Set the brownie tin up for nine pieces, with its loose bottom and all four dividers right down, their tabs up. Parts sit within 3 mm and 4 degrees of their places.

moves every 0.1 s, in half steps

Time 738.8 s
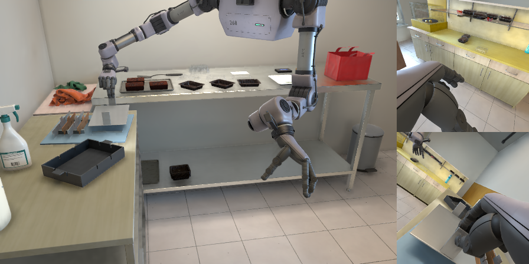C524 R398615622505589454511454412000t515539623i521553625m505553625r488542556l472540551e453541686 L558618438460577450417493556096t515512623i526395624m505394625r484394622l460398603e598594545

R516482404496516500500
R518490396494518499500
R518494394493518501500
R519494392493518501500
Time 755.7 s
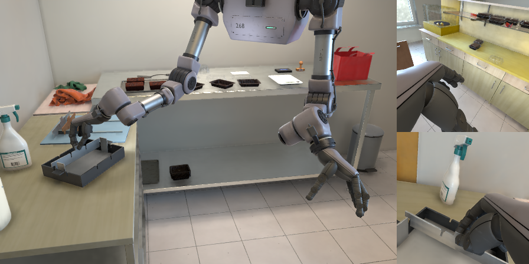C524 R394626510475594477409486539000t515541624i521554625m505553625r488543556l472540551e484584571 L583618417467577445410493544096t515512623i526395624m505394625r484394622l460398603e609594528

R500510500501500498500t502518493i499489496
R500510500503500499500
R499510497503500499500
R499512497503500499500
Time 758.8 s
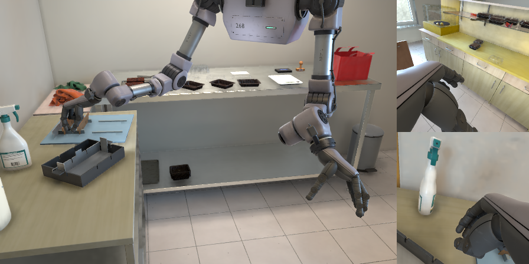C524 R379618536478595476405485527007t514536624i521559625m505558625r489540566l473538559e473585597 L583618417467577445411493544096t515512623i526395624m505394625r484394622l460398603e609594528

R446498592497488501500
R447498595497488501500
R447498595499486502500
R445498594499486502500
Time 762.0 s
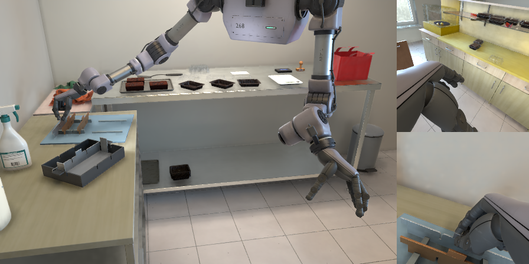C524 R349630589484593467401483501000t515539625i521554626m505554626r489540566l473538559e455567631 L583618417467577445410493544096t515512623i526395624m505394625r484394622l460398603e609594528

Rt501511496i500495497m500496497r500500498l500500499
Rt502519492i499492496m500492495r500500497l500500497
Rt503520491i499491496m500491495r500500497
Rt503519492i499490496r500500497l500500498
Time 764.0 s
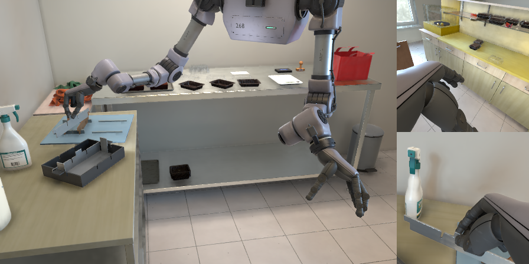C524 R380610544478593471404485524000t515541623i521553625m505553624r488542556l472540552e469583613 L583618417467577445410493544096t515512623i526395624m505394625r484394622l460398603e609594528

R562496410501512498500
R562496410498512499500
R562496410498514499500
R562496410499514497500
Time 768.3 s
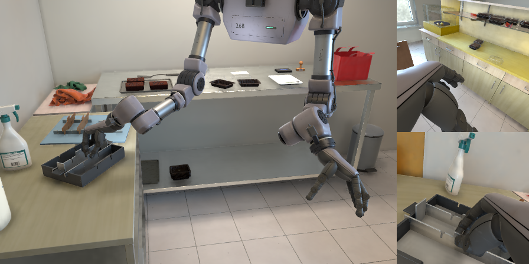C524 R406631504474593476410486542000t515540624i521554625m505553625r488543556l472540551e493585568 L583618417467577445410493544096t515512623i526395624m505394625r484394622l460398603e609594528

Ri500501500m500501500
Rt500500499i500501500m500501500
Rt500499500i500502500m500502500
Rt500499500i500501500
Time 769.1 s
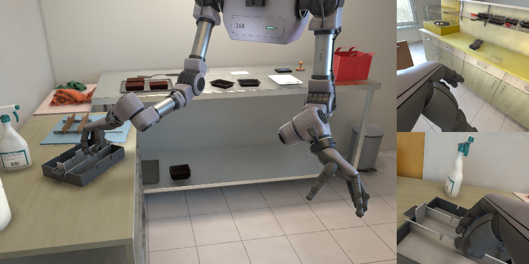C524 R406627504474593475410486542005t515537624i521557625m505557625r489541560l473538555e493585568 L583618417467577445410493544096t515512623i526395624m505394625r484394622l460398603e609594528

R486448535507494499500i500501500l500499504
R473458563513490500500m500501500r500500503
R465476585518488499500r500500502l500500502
R459488598521486499500
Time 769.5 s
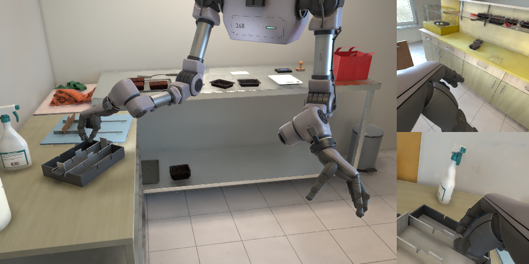C524 R402619513476595480408484536007t515535625i521558625m505558625r489540565l473537558e490588577 L583618417467577445411493544096t515512623i526395624m505394625r484394622l460398603e609594528

R459496598521486499500
R459498598521486497500
R460498596521486497500
R458498600521486499500
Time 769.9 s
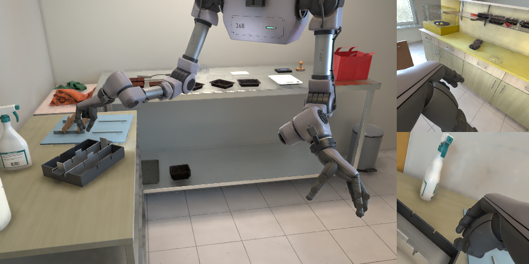C524 R393618537479598493404481522008t515535625i521558625m505558625r489540566l473538559e482589593 L583618417467577445411493544096t515512623i526395624m505394625r484394622l460398603e609594528

R461500599521486499500
R461500599521486499500
R459498598522486499500
R459498598521486499500
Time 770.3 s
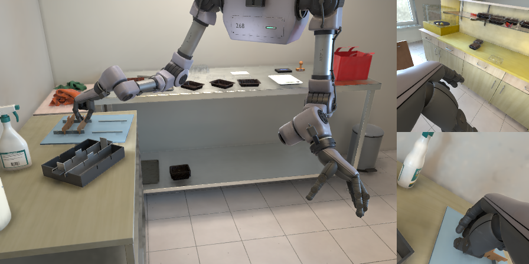C524 R386618555480598504403480511008t515535625i521558625m505558625r489540566l473538559e474586612 L583618417467577445411493544096t515512623i526395624m505394625r484394622l460398603e609594528

R460500596521486499500
R461500599521486499500
R462502595521486499500
R465510585519488498500
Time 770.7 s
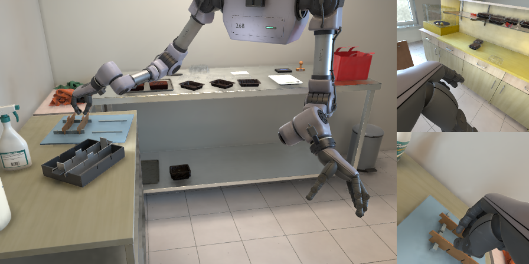C524 R377618578480596518402480497008t515535625i521558625m505558625r489540566l473538559e466577631 L583618417467577445411493544096t515512623i526395624m505394625r484394622l460398603e609594528

R471520572514490498500
R482526544509494500500
R491528524
R497518505502498501500
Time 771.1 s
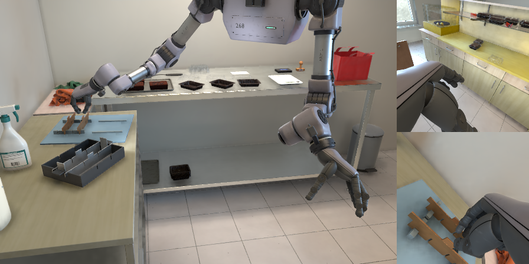C524 R372623589480595524402482490008t515535625i521558625m505558625r489540566l473538559e464572637 L583618417467577445411493544096t515512623i526395624m505394625r484394622l460398603e609594528

hold
R500500500500500500500
hold
hold
hold
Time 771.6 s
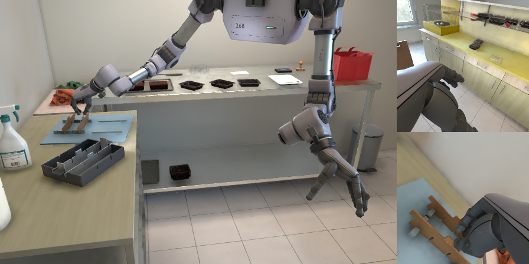C524 R372623589480595524402482490008t515535625i521558625m505558625r489540566l473538559e465573637 L583618417467577445410493544096t515512623i526395624m505394625r484394622l460398603e609594528

R500508500
R500518500
R502524501
R500524500
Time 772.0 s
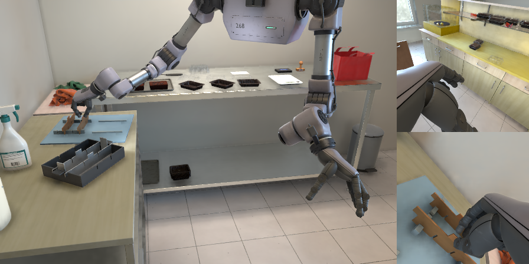C524 R372627589480595524402482490008t515535625i521558625m505558625r489540566l473538559e466574636 L583618417467577445410493544096t515512623i526395624m505394625r484394622l460398603e609594528

R500522500
R500518500
hold
R500504500
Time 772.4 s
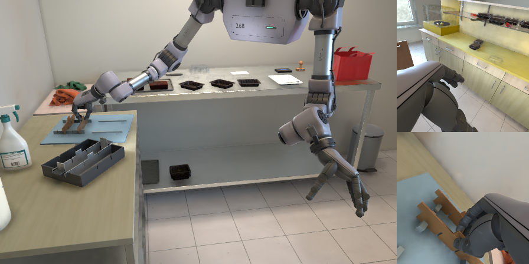C524 R372630589480595524402482490008t515535625i521558625m505558625r489540566l473538559e467576634 L583618417467577445410493544096t515512623i526395624m505394625r484394622l460398603e609594528

hold
Rt500504500i500497500m500497501
Rt500506500i500495500m500496501
Rt500506500i500495500m500495500
Rt500505500i500495500m500494500
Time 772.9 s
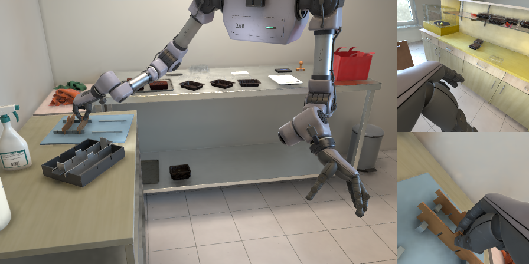C524 R372630589480595524402482490000t515539625i521555626m505555626r489540566l473538559e467576634 L583618417467577445410493544096t515512623i526395624m505394625r484394622l460398603e609594528

Rt501509497i500496498m500496498r500500499l500500499
Rt502517493i499493497m500494496r500500497l500500497
Rt503523489i499491495m500491494
Rt503521490r500500497l500500498
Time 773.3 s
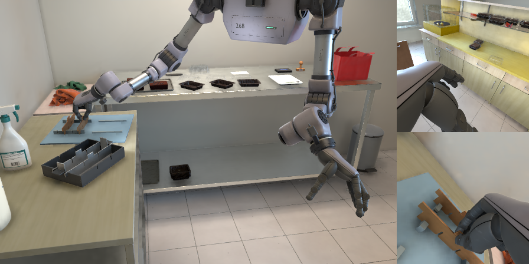C524 R372630589480595524402482490000t515542624i521554625m505554625r489540563l473538557e467576634 L583618417467577445410493544096t515512623i526395624m505394625r484394622l460398603e609594528

Rt503521491i499488495m500489494r500500497l500500498
R500490500l500500498
R500474500r500500497l500500498
R498450499
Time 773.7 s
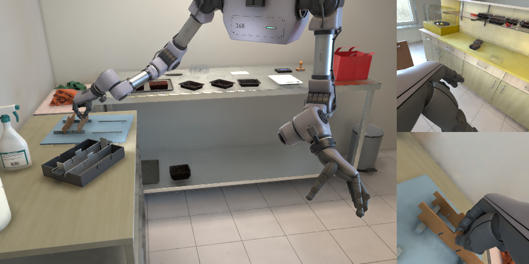C524 R373627589480595524402482490000t514541624i521554625m505554625r489540560l473538554e467575635 L583618417467577445410493544096t515512623i526395624m505394625r484394622l460398603e609594528

R500426496500498500500i499489496r500501497l500501498
R506422472500490500500
R519444436501476498500
R529470403501466498500m500490495r500501498l500501498
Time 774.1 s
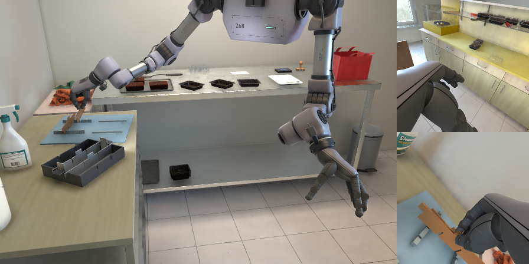C524 R375614580477595522404482479000t514541624i521554625m505553625r488541557l473539553e463570639 L583618417467577445410493544096t515512623i526395624m505394625r484394622l460398603e609594528

R532488389501462498500
R532496389501460498500
R529498390501460498500
R531500391500460500500
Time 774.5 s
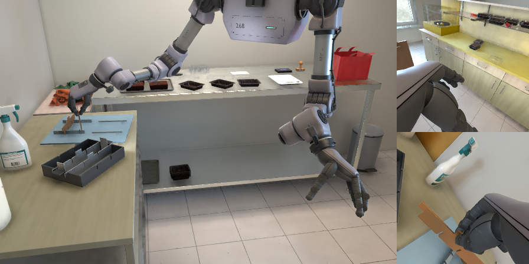C524 R381613557473595516413483453000t514541624i521554625m505553625r488542556l472539551e467579625 L583618417467577445410493544096t515512623i526395624m505394625r484394622l460398603e609594528

R531500391500460500500
R531500391501460498500
R529500390501460498500
R530500393501460498500
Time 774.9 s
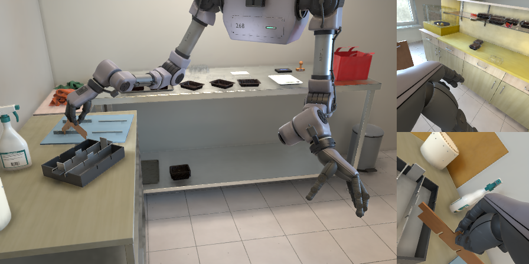C524 R387613535470595509430485431000t514541624i521554625m505553625r488542556l472539551e472585608 L583618417467577445410493544096t515512623i526395624m505394625r484394622l460398603e609594528

R532500393501460498500
R531498391501460498500
R528500392500460500500
R527506400500464500500
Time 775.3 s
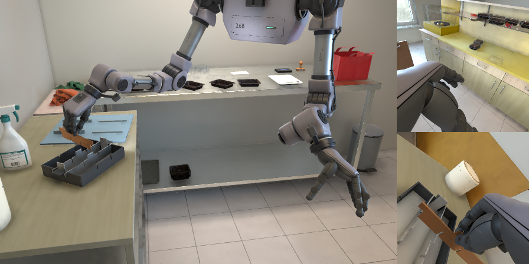C524 R393614512470595501452486413000t514541624i521554625m505553625r488542556l472539551e474585591 L583618417467577445410493544096t515512623i526395624m505394625r484394622l460398603e609594528

R526514411499466497500
R519522430499474497500
R510528460500484500500
R505524485
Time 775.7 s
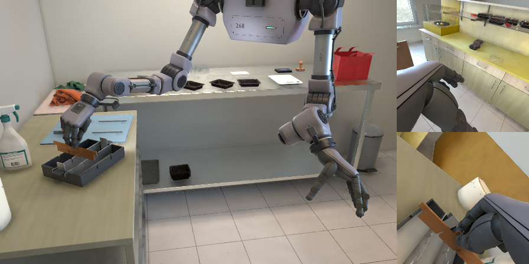C524 R396618499471596497466486407000t514541624i521554625m505553625r488542556l472539551e475583579 L583618417467577445410493544096t515512623i526395624m505394625r484394622l460398603e609594528

R503512497
R500502500
hold
hold
R500502500499500497500
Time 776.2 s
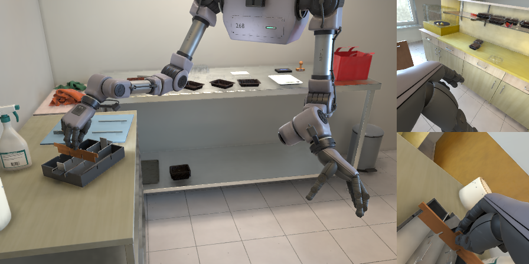C524 R397619499471596496466486407000t514541624i521554625m505553625r488542556l472539551e475583579 L583618417467577445410493544096t515512623i526395624m505394625r484394622l460398603e609594528

R498506499498502495500
R497510501499502493500t504521492i499488495m500491496r500501500l500501500
R497510501499502493500
R500510500498502495500
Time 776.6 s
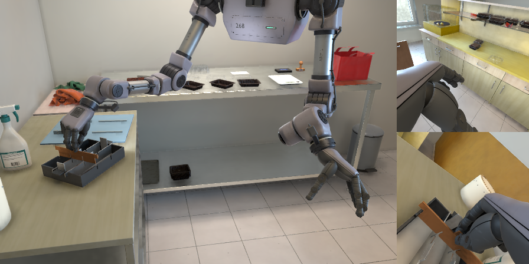C524 R396621499476597496464487408000t515541624i521554625m505553625r488543556l472540551e474582579 L583618417467577445410493544096t515512623i526395624m505394625r484394622l460398603e609594528

R500510500
R500510500499500497500
R498510499
R498510499
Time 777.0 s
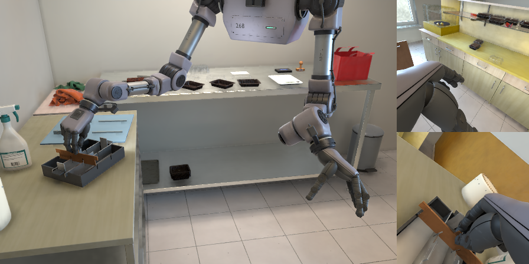C524 R396623499477597495464487408000t515541625i521554625m505553626r488543556l472540551e474582579 L583618417467577445410493544096t515512623i526395624m505394625r484394622l460398603e609594528

R500512500
R500512500
R497510501
R497510501
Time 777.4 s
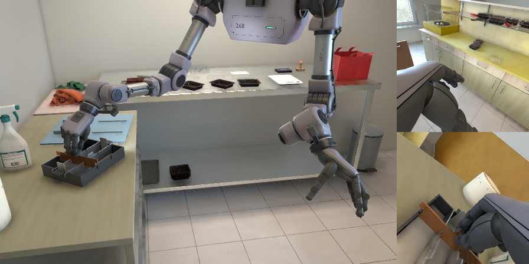C524 R396626499477597495464487408000t515541625i521554625m505553626r488543556l472540551e474582579 L583618417467577445410493544096t515512623i526395624m505394625r484394622l460398603e609594528

R500510500
R503512499501500503500
R503510499
R503512499503500503500
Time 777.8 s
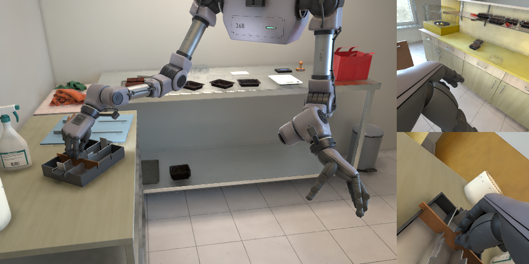C524 R396628499476597495464487408000t515541625i521554625m505553626r488543556l472540551e475582578 L583618417467577445410493544096t515512623i526395624m505394625r484394622l460398603e609594528

R503510499502500505500
R503510499
R500510500
R498508499
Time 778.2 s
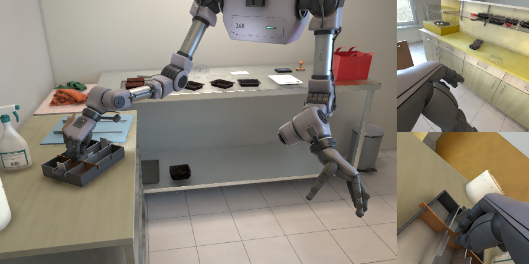C524 R397631499474596496464487407000t515541625i521554625m505553625r488543556l472540551e476583578 L583618417467577445410493544096t515512623i526395624m505394625r484394622l460398603e609594528

hold
hold
Rt502517493i499491496m500493496
R502500501t501506498i500497499m500498499
Rt500499500i500501500m500501500
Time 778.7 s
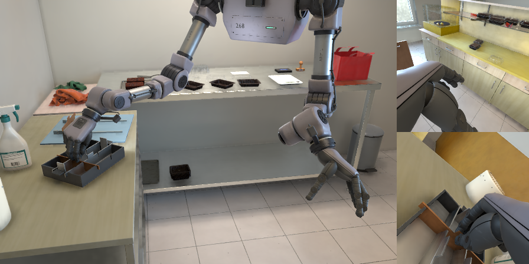C524 R397631499474596496465487407000t515540625i521554626m505554626r488543556l472540551e476583578 L583618417467577445410493544096t515512623i526395624m505394625r484394622l460398603e609594528

R500498500
Rt500499500i500501500m500501500
Rm500501500
Rt500498500i500503500m500503500
Rt500496500i500504500m500504500
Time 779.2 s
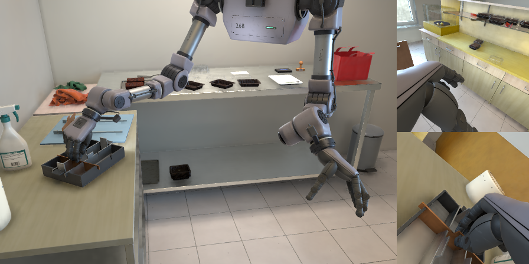C524 R397631499474596496464487407003t515538625i521556626m505556626r488543556l472540551e476583578 L583618417467577445410493544096t515512623i526395624m505394625r484394622l460398603e609594528

Ri500503500m500502500r500499501l500500501
Ri500501500r500498505l500499504
R500488500r500497506l500499504
R499470502i500499500r500498506l500499504
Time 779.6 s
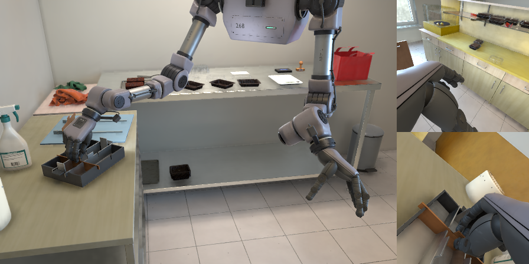C524 R397630499474596496464487407009t515535625i522559626m505558626r488541559l472540554e476583578 L583618417467577445410493544096t515512623i526395624m505394625r484394622l460398603e609594528

R492452516502506501500r500499505l500499504
R483446536502514501500r500500504
R471456563501524503500l500499503
R461474588501532503500
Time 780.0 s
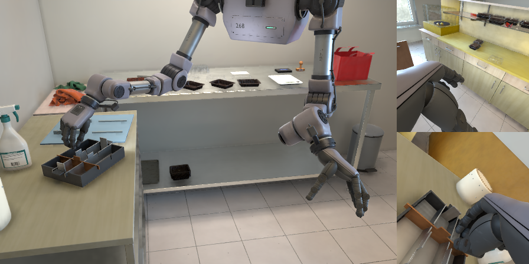C524 R393620506473596499456487411008t515535625i521558626m505558626r489540565l473538559e474584583 L583618417467577445411493544096t515512623i526395624m505394625r484394622l460398603e609594528

R455490601501536503500l500499501
R453496602501536503500
R453498602501536503500
R452498603503536503500
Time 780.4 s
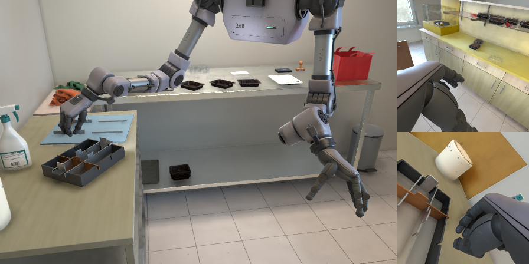C524 R384618527472596507435486425008t515535625i521558626m505558626r489540566l473537560e471584598 L583618417467577445411493544096t515512623i526395624m505394625r484394622l460398603e609594528

R453498602503536503500
R454500600503538503500
R454500600503538503500
R453500602503538503500
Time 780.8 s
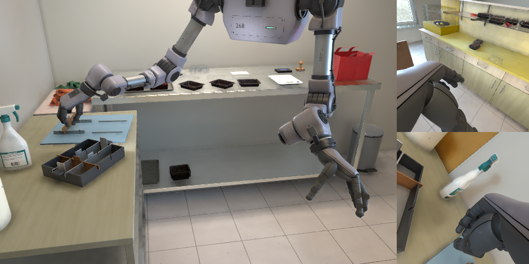C524 R375618549473595516418486444008t515535625i521558626m505558626r489540566l473537560e466582610 L583618417467577445411493544096t515512623i526395624m505394625r484394622l460398603e609594528

R452498603501538503500
R453498602501536503500
R453498602503536503500
R454500600503536503500
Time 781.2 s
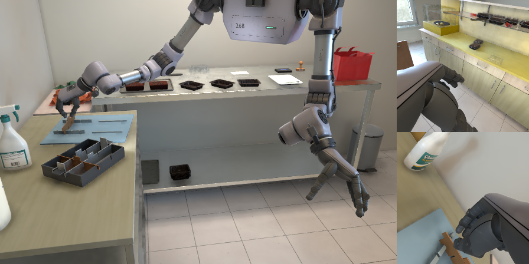C524 R365618570476594523407484468008t515535625i521558626m505558626r489540566l473537560e461576620 L583618417467577445411493544096t515512623i526395624m505394625r484394622l460398603e609594528

R458508591503534503500
R462516582501530503500
R473524558502522501500
R486528531502512501500
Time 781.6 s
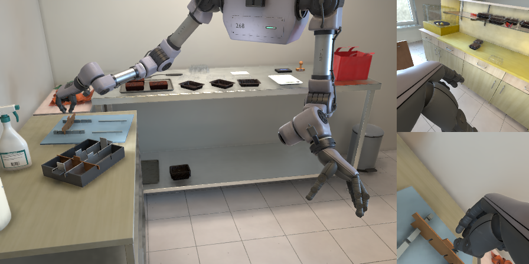C524 R357620587480594529402483487008t515535625i521558626m505558626r489540566l473537560e458573623 L583618417467577445411493544096t515512623i526395624m505394625r484394622l460398603e609594528

R495522511
R499510502
hold
hold
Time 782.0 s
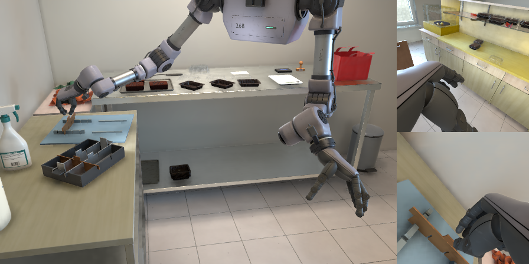C524 R357623589480593530402483489008t515535625i521558626m505558626r489540566l473537560e458573622 L583618417467577445410493544096t515512623i526395624m505394625r484394622l460398603e609594528

hold
hold
R500508500
R500518500
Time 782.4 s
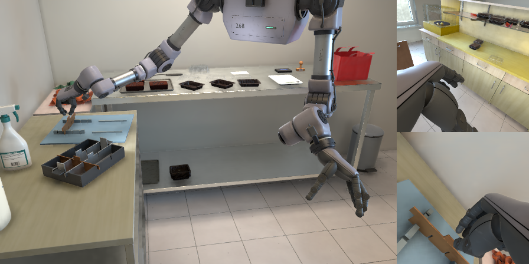C524 R357624588480593530402483489008t515535625i521558626m505558626r489540566l473537560e458574622 L583618417467577445410493544096t515512623i526395624m505394625r484394622l460398603e609594528

R500526500
R500526500
R500522500
R500518500
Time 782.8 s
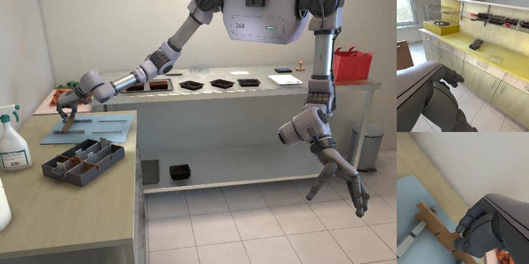C524 R357629588480593530402483489008t515535625i521558626m505558626r489540566l473537560e459575619 L583618417467577445410493544096t515512623i526395624m505394625r484394622l460398603e609594528

R500512500
hold
hold
Rt500503500i500497500m500497500
Rt500507500i499494500m500494500
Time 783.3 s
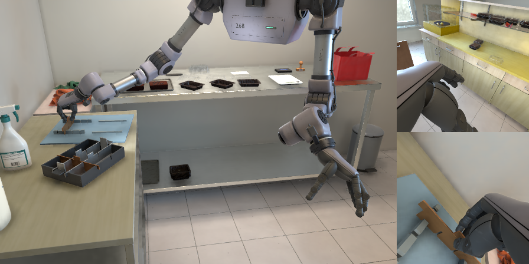C524 R357630588480593530402483489007t515535625i521558626m505558626r489540566l473537560e459575618 L583618417467577445410493544096t515512623i526395624m505394625r484394622l460398603e609594528

Ri499494500m500494500
Rt501503499i500497499m500498499
Rt502510496i500494497m500495497r500500499l500500499
Rt502519492i499491496m500492495r500500497l500500497
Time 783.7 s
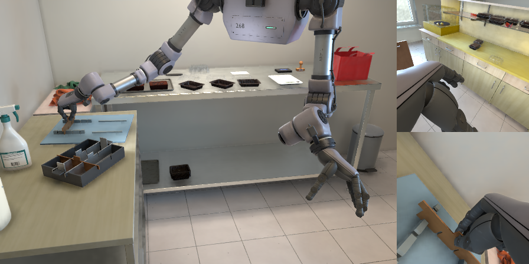C524 R357630588480593530402483489000t515539625i521553625m505553625r489540565l473537559e459575618 L583618417467577445410493544096t515512623i526395624m505394625r484394622l460398603e609594528

Rt503523491i499489496m500490495
Rr500500497l500500497
R500498500t503521491i499489495m500490495r500500497l500500498
Rl500500498
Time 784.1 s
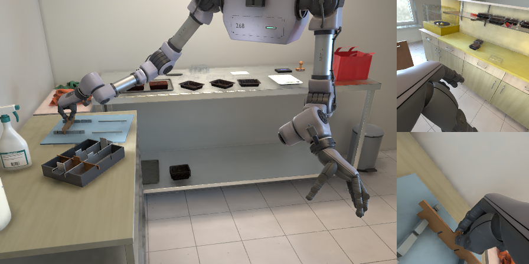C524 R357630588480593530402483489000t515541624i521553626m505553625r489540562l473537556e460575618 L583618417467577445410493544096t515512623i526395624m505394625r484394622l460398603e609594528

Rr500500497l500500498
R500496500
R500484500r500501497l500501498
R500466500
